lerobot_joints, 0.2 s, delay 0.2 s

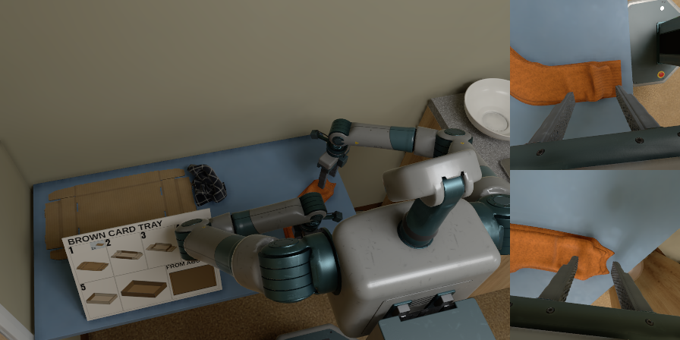R joints 59 24 -86 80 -116 76 22, 610 -115 43, -2 2 -100, 59 -81 -3, 60. L joints 41 26 -85 121 43 -97 1, 358 57 63, 0 0 -100, -100 0 0, 74. Torso joints 891. Base. Camera -306 437 1550, 55 -17 -82, -24 -97 4
{"right_j1.pos": 58.5, "right_j2.pos": 23.7, "right_j3.pos": -86.1, "right_j4.pos": 80.0, "right_j5.pos": -115.7, "right_j6.pos": 75.8, "right_j7.pos": 22.1, "right_grip.pos": 47, "left_j1.pos": 41.0, "left_j2.pos": 25.7, "left_j3.pos": -85.2, "left_j4.pos": 121.1, "left_j5.pos": 43.2, "left_j6.pos": -96.6, "left_j7.pos": 0.7, "left_grip.pos": 58, "t1.pos": 891.1, "forward.pos": 0.0, "left.pos": 0.0, "turn_left.pos": 0.0}

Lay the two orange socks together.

{"right_j1.pos": 57.8, "right_j2.pos": 24.1, "right_j3.pos": -84.9, "right_j4.pos": 76.8, "right_j5.pos": -112.8, "right_j6.pos": 74.2, "right_j7.pos": 18.0, "right_grip.pos": 47, "left_j1.pos": 43.8, "left_j2.pos": 33.9, "left_j3.pos": -81.8, "left_j4.pos": 129.2, "left_j5.pos": 48.7, "left_j6.pos": -98.3, "left_j7.pos": -0.5, "left_grip.pos": 58, "t1.pos": 891.1, "forward.pos": 0.0, "left.pos": 0.0, "turn_left.pos": 0.0}
